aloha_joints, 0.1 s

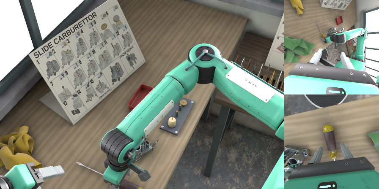R joints 93 10 -97 97 -88 83 -103, 511 68 31, 0 0 -100, -18 98 0, 60. L joints 119 65 -91 98 141 -85 19, 520 280 355, 0 -70 -71, -38 -66 65, 64. Torso joints 504. Base. Camera 139 433 1053, 40 -51 -76, -79 -61 -1
[2.082, 1.142, -1.589, 1.707, 2.468, -1.480, 0.331, 0.58, 1.629, 0.173, -1.694, 1.697, -1.536, 1.452, -1.805, 0.55, 0.504, 0.000, 0.000, 0.000]

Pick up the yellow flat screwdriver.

[2.082, 1.142, -1.589, 1.708, 2.468, -1.479, 0.331, 0.58, 1.617, 0.173, -1.704, 1.700, -1.550, 1.441, -1.802, 0.55, 0.504, 0.000, 0.000, 0.000]
